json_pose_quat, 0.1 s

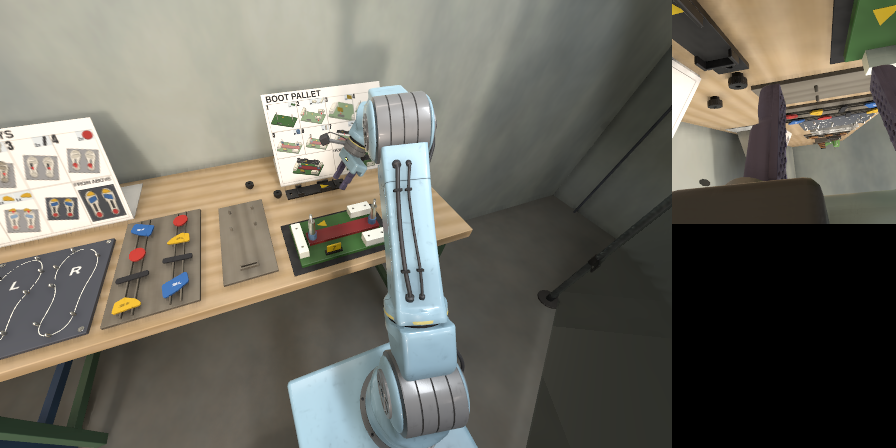R 631 -67 969, 0 52 -86, -100 0 0, 46. Camera 15 158 1448, 65 -23 -73, -34 -94 0
{"arm": {"position": [0.631, -0.067, 0.969], "rotation": [0.190, -0.682, 0.680, 0.191], "gripper": 0.046}}

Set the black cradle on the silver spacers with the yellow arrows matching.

{"arm": {"position": [0.680, -0.043, 0.947], "rotation": [0.116, -0.698, 0.697, 0.118], "gripper": 0.052}}
